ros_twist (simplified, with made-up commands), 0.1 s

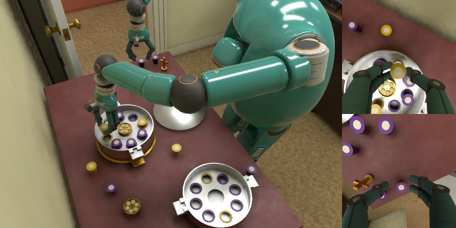R 427 -278 885, 0 1 -100, 98 -18 0, 43, tips 0 -31 146, 12 29 147, -12 30 147. L 593 113 906, 20 17 -97, 65 -76 0, 25, tips 0 21 146, 12 -22 147, -12 -20 147. Base. Camera 469 762 1680, -11 -65 -75, -99 17 0

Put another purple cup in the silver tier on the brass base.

right_twist: {linear: {x: -0.012, y: -0.082, z: -0.036}, angular: {x: 0.00, y: 0.02, z: 0.10}}
right_gripper: {position: 0.043}
right_thumb: {thumb_x: 0.000, thumb_y: 0.000, thumb_z: 0.000}
right_index: {index_x: 0.000, index_y: 0.000, index_z: 0.000}
right_middle: {middle_x: 0.000, middle_y: 0.000, middle_z: 0.000}
left_twist: {linear: {x: 0.000, y: 0.000, z: 0.000}, angular: {x: 0.00, y: 0.00, z: 0.00}}
left_gripper: {position: 0.010}
left_thumb: {thumb_x: 0.000, thumb_y: 0.000, thumb_z: 0.000}
left_index: {index_x: 0.000, index_y: 0.000, index_z: 0.000}
left_middle: {middle_x: 0.000, middle_y: 0.000, middle_z: 0.000}
cmd_vel: {linear: {x: 0.000, y: 0.000}, angular: {z: 0.00}}
